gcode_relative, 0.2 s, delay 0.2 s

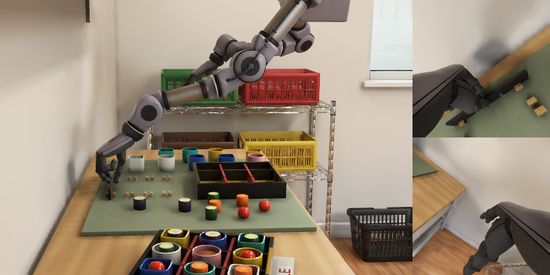R 340 -380 190, 0 0 -100, 100 0 0, 96, tips 15 -12 123, 26 105 124, 5 106 125, -16 106 122, -40 102 103. L 635 330 42, 0 0 -100, -100 -1 0, 2, tips 16 -36 126, 21 -53 125, 5 -54 125, -11 -40 66, -27 -38 60. Base. Camera 482 1916 478, -7 -98 -20, -100 7 0

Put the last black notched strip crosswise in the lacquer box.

T2 G91 G1 X0.2 Y0.1 Z11.1 A0.0 B0.0 C-1.0 S0.0
